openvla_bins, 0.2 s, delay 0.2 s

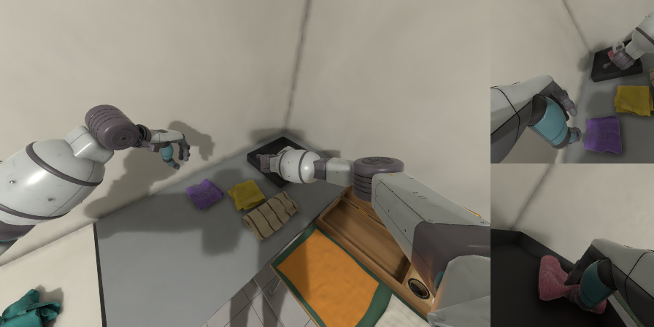R 282 -22 1018, 47 36 81, 64 -76 -3, 1, tips 11 42 152, 30 60 154, 6 68 156. L -247 -10 619, 3 68 73, -35 69 -63, 24, tips 21 -36 153, 30 -81 155, 6 -81 154. Base. Head -10 42. Camera 1514, 0 -74 -67

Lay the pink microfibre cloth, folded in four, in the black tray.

128 128 128 128 128 128 67 130 127 128 128 130 128 128 128 127 128 128 128 128 128 128 52 128 128 128 128 128 128 128 128 128 128 128 128 128 128
